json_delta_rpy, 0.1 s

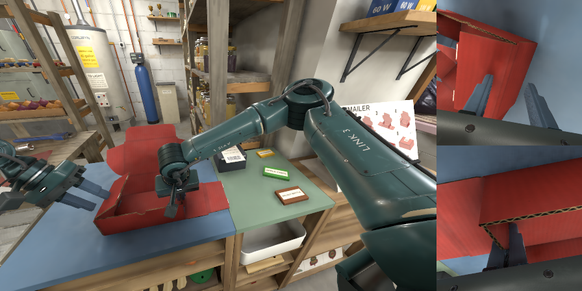R 461 -24 20, 34 0 -94, 6 100 2, 3. L 473 191 77, -3 -57 -82, 6 82 -57, 46. Base. Camera 113 -30 408, 81 -29 -51, -34 -94 0

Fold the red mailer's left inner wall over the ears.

{"right": {"grip": 0.00}, "left": {"position": {"x": 0.0, "y": -4.8, "z": -0.5}, "rotation": {"roll": 4.3, "pitch": -0.3, "yaw": 0.0}}, "base": {"forward": -0.1, "left": 0.3, "turn_left": 0.1}}
